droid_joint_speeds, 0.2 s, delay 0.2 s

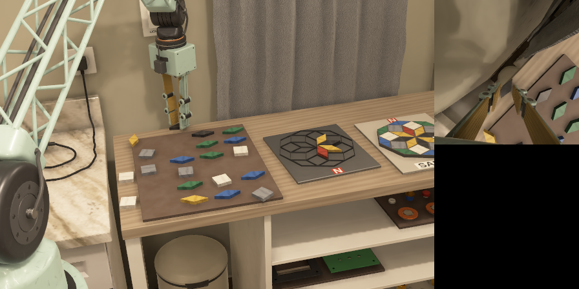R joints -44 59 74 0 47 32, 711 669 32, 0 0 -100, 22 -98 0, 36. Torso joints 151. Camera -43 -733 792, 47 74 -48, 83 -56 -6

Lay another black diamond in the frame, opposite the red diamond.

[0.00, 0.01, -0.01, 0.00, 0.01, 0.00, 0.87, 0.000]
